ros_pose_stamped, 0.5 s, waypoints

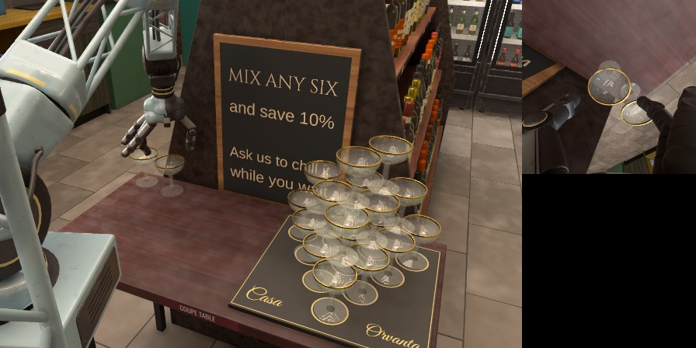R 862 -25 139, 14 3 -99, -24 97 0, 101, tips 0 -64 176, 30 122 159, 0 61 178, -30 125 157. Base. Camera -348 -346 721, 88 3 -48, 4 -100 2
pose: {position: {x: 0.8623, y: -0.0251, z: 0.1389}, orientation: {x: -0.121, y: 0.990, z: 0.008, w: 0.071}}
gripper: {position: 0.1008}
thumb: {thumb_x: 0.0000, thumb_y: -0.0635, thumb_z: 0.1761}
index: {index_x: 0.0303, index_y: 0.1222, index_z: 0.1592}
middle: {middle_x: 0.0000, middle_y: 0.0606, middle_z: 0.1782}
ring: {ring_x: -0.0303, ring_y: 0.1246, ring_z: 0.1568}
base: {forward: 0.0000, left: 0.0000, turn_left: 0.000}

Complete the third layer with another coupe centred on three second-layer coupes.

pose: {position: {x: 0.8611, y: -0.0242, z: 0.1082}, orientation: {x: -0.121, y: 0.990, z: 0.009, w: 0.071}}
gripper: {position: 0.0938}
thumb: {thumb_x: 0.0000, thumb_y: -0.0594, thumb_z: 0.1761}
index: {index_x: 0.0303, index_y: 0.1232, index_z: 0.1578}
middle: {middle_x: 0.0000, middle_y: 0.0546, middle_z: 0.1782}
ring: {ring_x: -0.0303, ring_y: 0.1221, ring_z: 0.1593}
base: {forward: 0.0001, left: 0.0000, turn_left: 0.000}
